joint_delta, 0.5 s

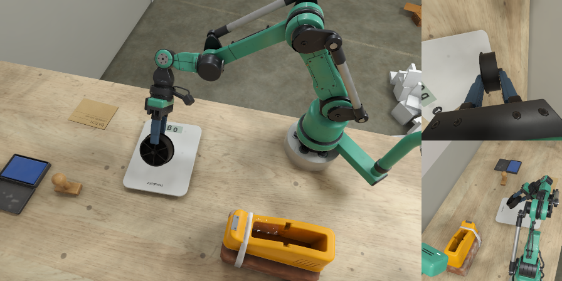R joints 42 35 124 41 88 2, 367 -168 122, 46 47 -75, 53 54 66, 25. Camera 435 209 661, -27 -47 -84, -86 50 -1

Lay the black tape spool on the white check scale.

R507528522510505495475
